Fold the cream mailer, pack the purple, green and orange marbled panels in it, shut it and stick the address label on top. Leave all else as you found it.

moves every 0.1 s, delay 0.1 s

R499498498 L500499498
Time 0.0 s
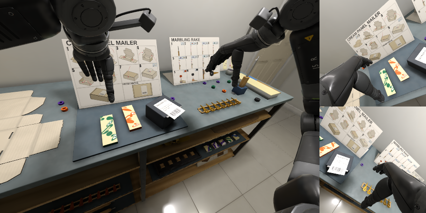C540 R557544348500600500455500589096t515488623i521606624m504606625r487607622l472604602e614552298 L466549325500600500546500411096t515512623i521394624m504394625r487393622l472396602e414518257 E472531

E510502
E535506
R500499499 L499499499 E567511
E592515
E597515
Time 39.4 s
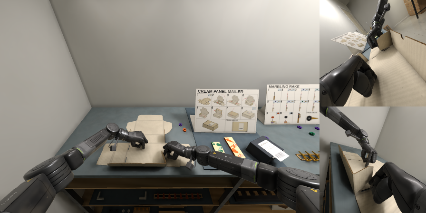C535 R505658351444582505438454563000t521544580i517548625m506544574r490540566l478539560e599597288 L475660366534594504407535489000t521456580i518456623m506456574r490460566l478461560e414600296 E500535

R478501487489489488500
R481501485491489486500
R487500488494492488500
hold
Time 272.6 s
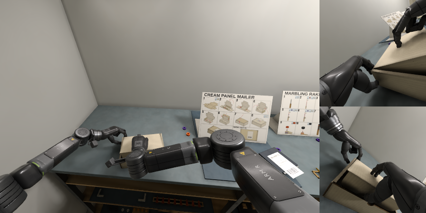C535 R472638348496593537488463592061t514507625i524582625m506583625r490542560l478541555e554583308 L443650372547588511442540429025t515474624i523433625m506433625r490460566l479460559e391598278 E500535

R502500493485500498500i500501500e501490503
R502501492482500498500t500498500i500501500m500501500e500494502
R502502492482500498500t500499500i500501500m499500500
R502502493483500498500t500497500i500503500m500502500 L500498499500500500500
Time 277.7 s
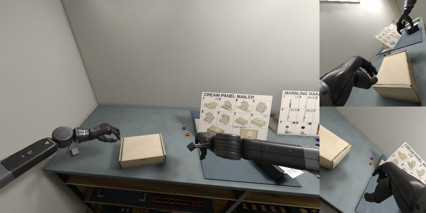C535 R549625335499600508495492600036t515511624i515580625m506544574r490540566l479539559e623568276 L443627355546586523432551448005t515463625i524444626m506443625r490460566l478461559e374587262 E500535

R559500476504497501500t500509500i500488500
R559500476504497501500t500509500i500495500
R559500476504497500500t500509500i500495500
R559500476505497500500t501505499i501492499 L500499499
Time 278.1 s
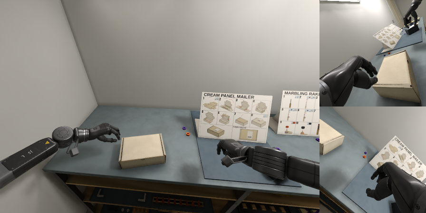C535 R571625327498599514491486599017t515523625i515567625m506543574r490540566l479539559e635563248 L443626355546586523432551448005t515463625i524444626m506443625r490460566l478461559e374587263 E500535

R558500476505497501500t501500500i499499500
R558500477504497501500t500502499i500498499e497481439
R558501477504497501500t501516496i502487496m500500498r500501498l500500499
R554500479504497501500t500502500i500501500m501500500r500501500l500500501
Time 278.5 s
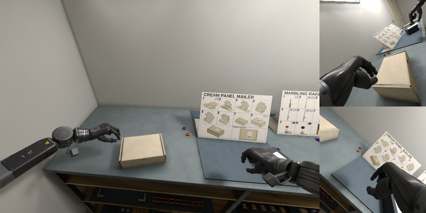C535 R594626318497598520487480597011t515528624i515563625m506543574r490540566l479539559e637555221 L443626355546586523432551448005t515463625i524444626m506443625r490460566l478461559e374587263 E500535

R543501483503498500500t501506499i501494499m500500499r500500499l500500499
R530499489502498500500t499493502i498508502m500500501r500500501l500500501
R521500492
R522500492501499500500
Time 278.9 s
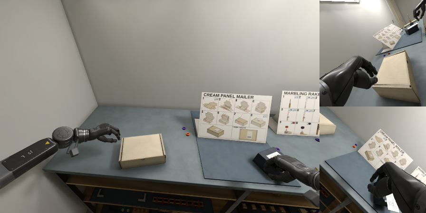C535 R612626311495597524484475596001t516535623i516558624m506543573r490540565l479539559e634546211 L443627355546586523432551448005t515463625i524444626m506443625r490460566l478461559e374587263 E500535

R523500492502499500500e495465517
R531499489503499500500e493462523
R540500485503498500500e493467523
R548501481503497501500
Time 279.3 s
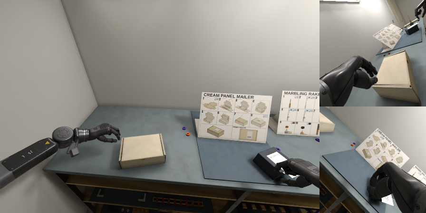C535 R622626307495596527483473595008t515530624i515563625m506544574r490541566l478539560e632532217 L443627355546586523432551448005t515463625i524444626m506443625r490460566l478461559e374587263 E500535

R553501478504497501500
R556501477504497501500
R557500476504497501500
R554501480505496501500
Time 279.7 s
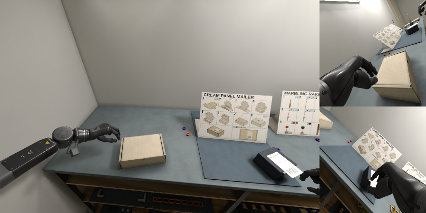C535 R642626299493595532480468592008t515530624i515563625m506544574r490541566l478539560e631527223 L443627355546586523432551448005t515463625i524444626m506443625r490460566l478461559e374587263 E500535

R547502487506496501500
R531506505508495502500
R509509527512494503500
R495509534512494503500
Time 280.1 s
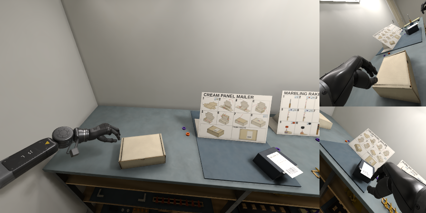C535 R660627295489592539475460588008t515530624i515563625m506544574r490541566l478539560e634536227 L443626355546586523432551448005t515463625i524444626m506443625r490460566l478461559e374587263 E500535

R494504522
hold
hold
hold
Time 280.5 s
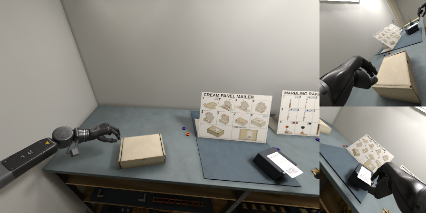C535 R659630304484587547472450582008t515530624i515563625m506544574r490541566l478539560e636545228 L443627354546586523431551448005t515463625i524444626m506443625r490460566l478461559e374587262 E500535

hold
hold
R498500501
R497500502
